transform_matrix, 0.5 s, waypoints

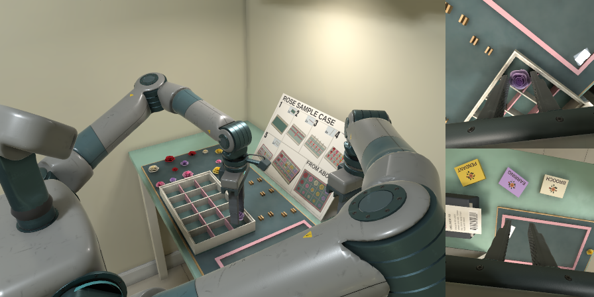R 627 -256 173, 0 0 -100, -99 13 0, 34. L 529 44 69, 0 0 -100, -80 -60 0, 43. Base. Camera 76 -581 727, 48 73 -49, 82 -57 -5
right matrix: -0.133 -0.991 0.005 0.627 -0.991 0.133 0.003 -0.256 -0.003 -0.005 -1.000 0.173; gripper: 0.034
left matrix: 0.600 -0.800 0.002 0.529 -0.800 -0.600 0.000 0.044 0.001 -0.002 -1.000 0.069; gripper: 0.043
base: 0.000 0.000 0.000

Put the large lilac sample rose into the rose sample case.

right matrix: -0.132 -0.991 0.005 0.627 -0.991 0.132 0.003 -0.257 -0.003 -0.005 -1.000 0.173
left matrix: 0.600 -0.800 0.002 0.531 -0.800 -0.600 0.000 0.044 0.001 -0.002 -1.000 0.060; gripper: 0.042
